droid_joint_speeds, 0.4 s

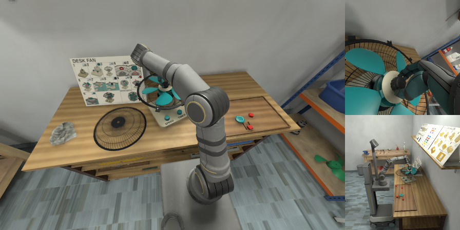R joints -7 25 27 71 -48 89 95, 525 111 212, 0 -1 -100, 50 -87 1, 24, tips 6 20 104, 20 57 105, 5 57 105. Torso joints 492. Base. Head -9 53. Camera 13 148 607, 60 -9 -79, -15 -99 0

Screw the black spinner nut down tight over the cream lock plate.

[0.00, -0.01, 0.00, 0.00, 0.00, 0.00, 0.00, 0.63, -0.021, -0.041, 0.007, 0.005, 0.026, 0.005, 0.000, 0.022, 0.006, 0.000, 0.000, 0.000, 0.000, 0.00, 0.00]
